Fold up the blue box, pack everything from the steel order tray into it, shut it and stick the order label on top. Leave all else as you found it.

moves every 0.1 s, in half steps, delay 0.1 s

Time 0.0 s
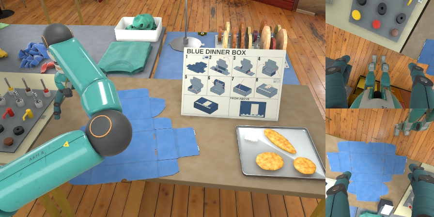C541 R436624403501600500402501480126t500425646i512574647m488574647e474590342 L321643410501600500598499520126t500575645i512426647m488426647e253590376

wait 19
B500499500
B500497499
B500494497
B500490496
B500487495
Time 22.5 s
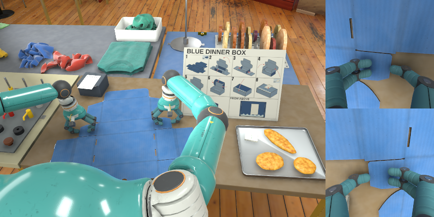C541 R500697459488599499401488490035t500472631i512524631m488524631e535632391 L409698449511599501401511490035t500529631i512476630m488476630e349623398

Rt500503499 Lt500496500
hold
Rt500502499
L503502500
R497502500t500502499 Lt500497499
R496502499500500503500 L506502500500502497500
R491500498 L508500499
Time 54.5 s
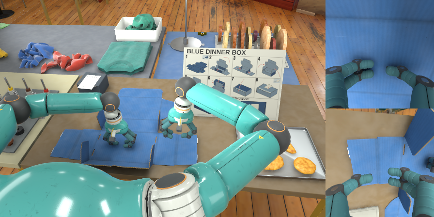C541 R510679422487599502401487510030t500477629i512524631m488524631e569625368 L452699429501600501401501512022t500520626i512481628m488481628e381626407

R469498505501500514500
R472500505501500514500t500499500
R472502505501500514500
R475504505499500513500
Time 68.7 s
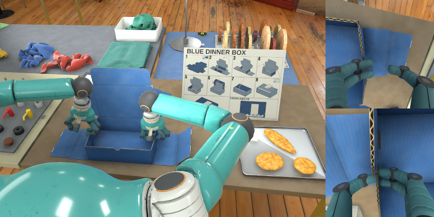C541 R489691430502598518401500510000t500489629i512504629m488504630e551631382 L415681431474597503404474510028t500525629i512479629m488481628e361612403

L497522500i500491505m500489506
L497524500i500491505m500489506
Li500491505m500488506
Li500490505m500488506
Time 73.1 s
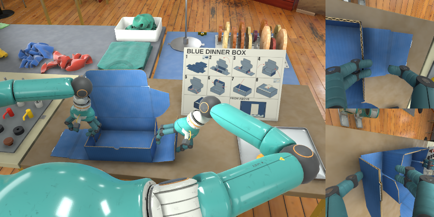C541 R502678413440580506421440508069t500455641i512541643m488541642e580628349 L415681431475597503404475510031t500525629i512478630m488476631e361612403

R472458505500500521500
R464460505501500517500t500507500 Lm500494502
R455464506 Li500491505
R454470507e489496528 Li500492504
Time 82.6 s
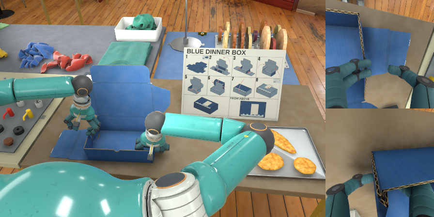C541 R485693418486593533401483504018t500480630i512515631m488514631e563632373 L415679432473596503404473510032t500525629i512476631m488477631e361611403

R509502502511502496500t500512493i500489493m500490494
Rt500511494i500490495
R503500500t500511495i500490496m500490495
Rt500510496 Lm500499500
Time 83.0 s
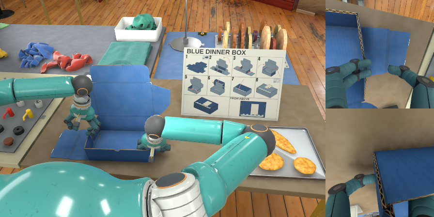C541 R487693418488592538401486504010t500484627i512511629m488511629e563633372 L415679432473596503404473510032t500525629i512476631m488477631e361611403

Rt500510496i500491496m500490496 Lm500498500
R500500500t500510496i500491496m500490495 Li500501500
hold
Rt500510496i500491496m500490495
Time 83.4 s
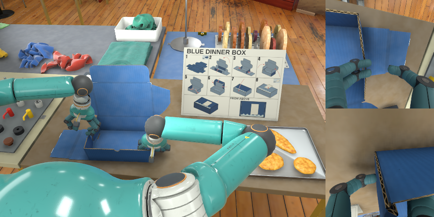C541 R487693418489592538401486504005t500486628i512509630m488509630e563633372 L415679432473596503404473510032t500525629i512476631m488476630e361611403

Lm500499501
Rt500508496i500492496 L508486499
Rt500507497i500493496m500492495 L524458503500500503500i500499500
Rt500506498i500494497m500493496 L540446506500500497500
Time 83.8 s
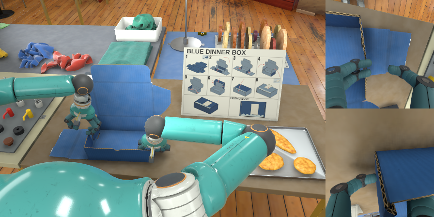C541 R487693418489592538401486504005t500486628i512508630m488508630e563633372 L416677432473596503404473510032t500525629i512477631m488475631e362611404

Rt500505498i500495497 L553456506499502486500m500501500
Rm500494496 L559474506498502475500
Rt500504498i500496498 L560488507499500467500
L560494507499500465500
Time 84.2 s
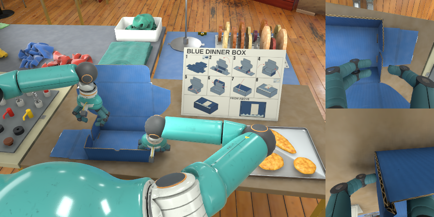C541 R487693418488592538401486504005t500486629i512509631m488509631e563633372 L428669433486599502402486510032t500525629i512476631m488476631e367608405

Rt500504499 L563496504499502465500
L563496504499502465500
L561496506499502465500e496518499
L561496506499502465500
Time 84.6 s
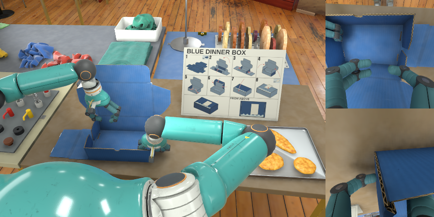C541 R487693418488592538401486504006t500486629i512509631m488508631e563633372 L443668434513599501401512511032t500525629i512476631m488476631e366612405

L561496506499500465500
L561498506500500463500
L560498504502502464500
L564498503501502469500
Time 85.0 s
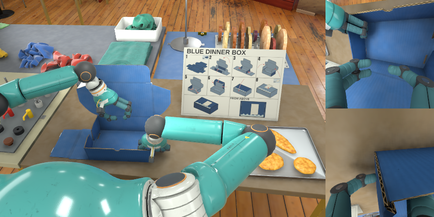C541 R487693418488592538401486504006t500486629i512509631m488508631e563633372 L457667435539592501408538512032t500525629i512476631m488476631e366618405

L571500501500500473500
L581500499499500480500
L590504494e567504511
L597504489
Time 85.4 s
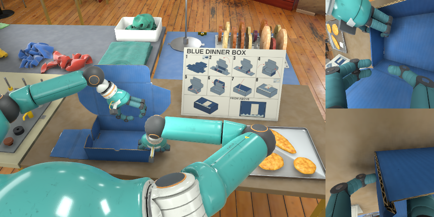C541 R487693418488592538401486504006t500486629i512509631m488508631e563633372 L474667435554584500417554512032t500525629i512476631m488476631e372625406

L600504489
L586510490
L562516493
L537524497
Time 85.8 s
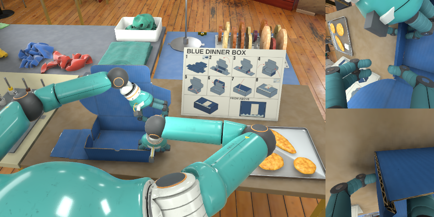C541 R487693418488592538401486504006t500486629i512509631m488508631e563633372 L494669433554584500416553513032t500525629i512476631m488476631e391624407

L514528499
L500530500
L494532500
Rt500504498i500497498 L494536500
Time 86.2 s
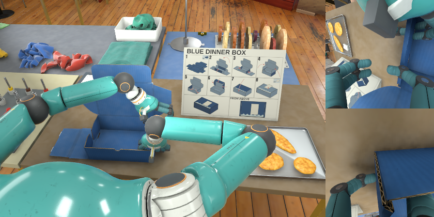C541 R487693418488592538401486504006t500486630i512508631m488508630e563633372 L497673433554584501417554513029t500522628i512476631m488476631e396627406

Lt500506503
Lt500509505
Lt500511506
Lt500513507
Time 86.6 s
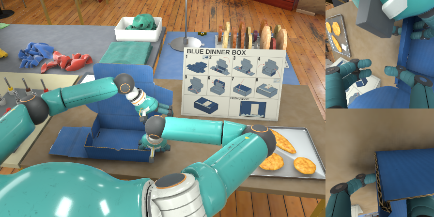C541 R487693418488592538401486504005t500485629i512508631m488508630e563633371 L497674433553585501416552513025t500518626i512476631m488476631e396627406

Rt500508496i500494497m500492495 L497530500t500514507
R499498502500500497500t500513492i500490494m500488492 L497534500t500515507
Rt500515490i500489493m500487491 L496538502t500516506
Rt500516490i500488493m500486491 L494542500t500517506
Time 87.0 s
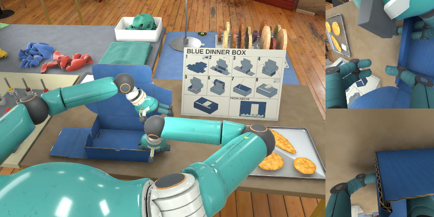C541 R487693418490592538401487504005t500486629i512508630m488507630e563633372 L497674433553585501416552513027t500519627i512476631m488476631e396627406

L494544500t500518507
Rt500516490 Lt500519507
Lt500520507
hold
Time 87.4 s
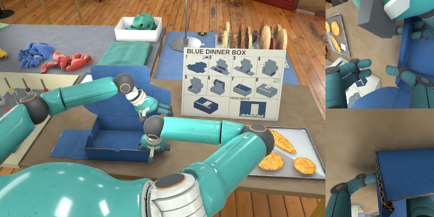C541 R487693418490592538401488504004t500486629i512508631m488508630e563633372 L497674433552585502415552513028t500521627i512476631m488476631e396627406

Lt500520506
R500498500500500500500t500513492i500489494m500487492
R500498500500502497500t500511494i500491495m500489493 L493544502
Rt500509495i500493496m500490494 Lt500519505
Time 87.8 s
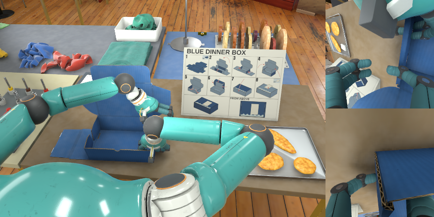C541 R487693418491592538401488505004t500486629i512508631m488508631e563633372 L497674433552585502415551513029t500522627i512476631m488476631e396627406

Rt500508496m500491494
Rt500507496i500494496m500492494 Lt500516505
R502498501500500500500t500507497i500495497m500492495
Rt500506497 Lt500515506
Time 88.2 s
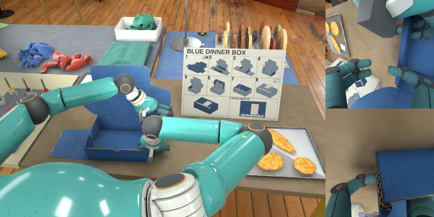C541 R487693418492592538401489505005t500486630i512508632m488508631e562633373 L496674433552585502415551513032t500525626i512476631m488476631e396627406

Rm500493495 Lt500514507
Ri500495497
L496538502t500513507
Rt500505497 L492518501
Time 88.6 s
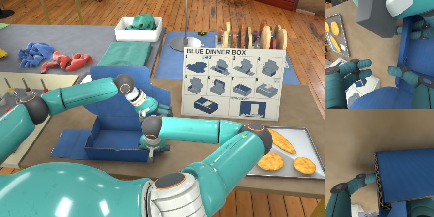C541 R487693418492592538401490505005t500486630i512508632m488508631e562633373 L496674433552585502415552513032t500524626i512476631m488476631e396627406

L483492501t500512508e473498503
L460476503t500510506e451490505
Rt500505498 L432468508t500504503
Ri500496497 L411472508t500493498
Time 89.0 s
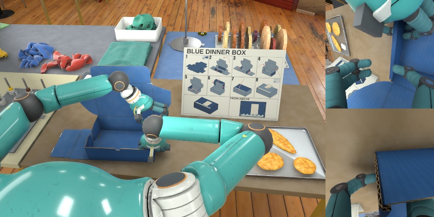C541 R487693418492592538401490505005t500486629i512508632m488508631e562633373 L490671434553585501416553513042t500535633i512476631m488476631e391626407

R501502498 L401484507t500490497
R506504500 L401494504499500507500t500492497
R510504498 L406500498497500516500t500496498
R511504496 L409506492497500521500t500498499e445474490
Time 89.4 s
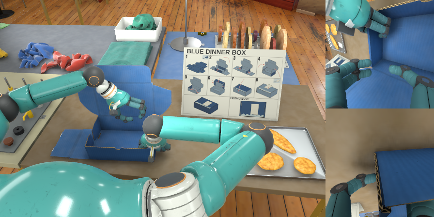C541 R488693418492592538401490505005t500486629i512508631m488508631e562633373 L469667435551586501415550512034t500527630i512476631m488476631e372624406

R511502496 L410512488497500524500e450472488
R511502496 L410512488499500526500
R514502496 L410512488499500526500
R514504496 L409514489497498524500
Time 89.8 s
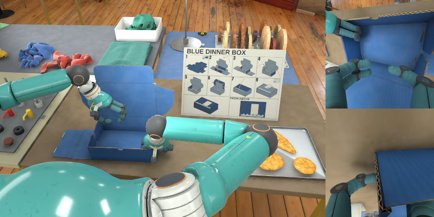C541 R490693417492592538401490505005t500486629i512508631m488508631e564632371 L448669432535594500407535512032t500525630i512476631m488476631e360619403

R510502498 L409512489497498524500
R507502498 L406512490499500526500
R506502500 L406512490499500526500
L437510493498500517500e475484486
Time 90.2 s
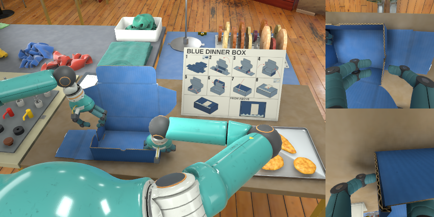C541 R493693417492592538401490505005t500486629i512508631m488508631e566631369 L427671430517599500402517511032t500525630i512476631m488476631e350615399

R501502498 L476504497
L497502500499500502500
hold
hold
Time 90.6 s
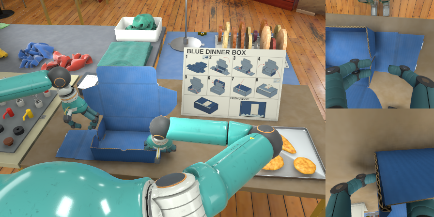C541 R493693417492592538401490505005t500486629i512508631m488508631e567631369 L421672429512599499401512510032t500525630i512476631m488476631e347613397

hold
R500498500t500503499i500497499m500496497 L469518505
R500496500t500501500i500499500m500499500 L438536510
R498494499t500499500i500501500m500501500 L424544511
R498486499499500502500t500497500i500503500m500502500 L424544511
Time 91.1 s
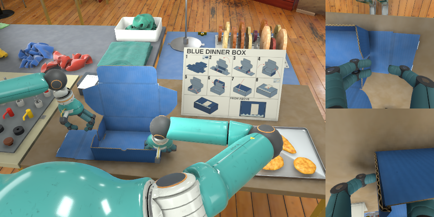C541 R493693417492592538401490505006t500486630i512508632m488508631e567631369 L415676430512599498401512510032t500525630i512476631m488476631e342614394

R503452500490500502500t500496499i500504499m500504499 L426544509
R504418501482500503500t500494499i500509499m500509499 L431540509
R493416505478500504500t500492500i500512499m500512500 L458524506
R472436510477500502500t500495500 L485510502
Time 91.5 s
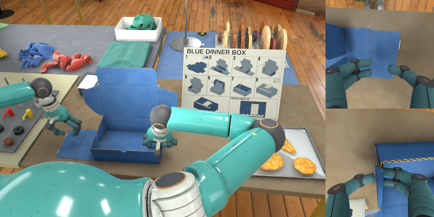C541 R493682417491594532401488506015t500481629i512513631m488513631e567624370 L398685432512599498401512510032t500525630i512476631m488476631e333617386

R443466520476500497500i500505500 L499502502
R421498524475502492500
R426536521478502489500
R446566517482500490500t500501501
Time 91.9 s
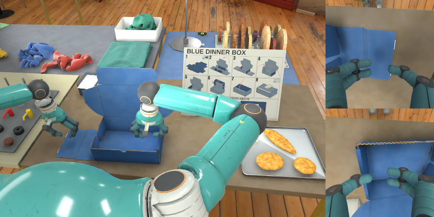C541 R482674420492599514401491509029t500476629i512522631m488522631e554621382 L397686432512599498401512510032t500525630i512476631m488476631e333617386

R463586513485500493500e441538528
R472590508487500494500
R483566504493500496500
R493540502
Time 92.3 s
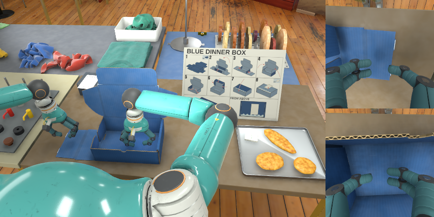C541 R473691422499600501400499510028t500477630i512522631m488522631e540629390 L397686432512599498401512510032t500525630i512476631m488476631e333617386

R499528502500500500500
R500524500
R500516500
hold
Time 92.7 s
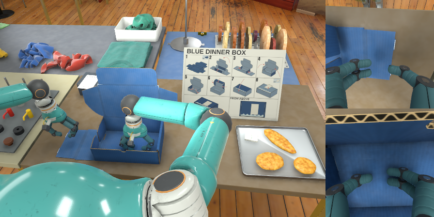C541 R472697423500600500400500510028t500477629i512522630m488522630e538633390 L397686432512599498401512510032t500525630i512476631m488476631e333617386

hold
Ri500501501
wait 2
L500498503
Ri500502502 L500496503
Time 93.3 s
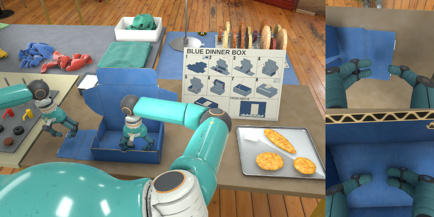C541 R471698423500600500400500510028t500476629i512521630m488522630e538633390 L397686432512599498401512510032t500525630i512476631m488476631e333617386

Rt500501502
Rm500501502
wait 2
R501516498i500502502
R501520498t500501502m500501502
R501522498i500503502
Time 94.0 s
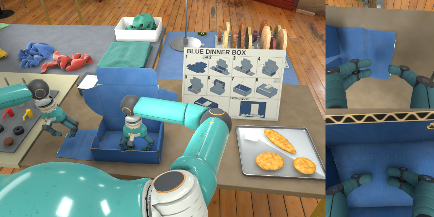C541 R472697423500600501400500510028t500477629i512521630m488522630e538633390 L397685432512599498401512510032t500525630i512476631m488476631e333617386

Rm500502502
hold
Ri500503503
Rt500501503
Rm500502503
hold
R500524500 L492516503e497498497
L475546505e492508491
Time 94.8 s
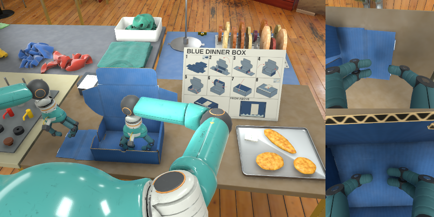C541 R472697423500600501400500510028t500477629i512522630m488522630e538633390 L397686432512599498401512510032t500525630i512476631m488476631e333617386

Rt500500503 L471556506500498500500
Ri500503503 L482544506
L493530505
L499520504
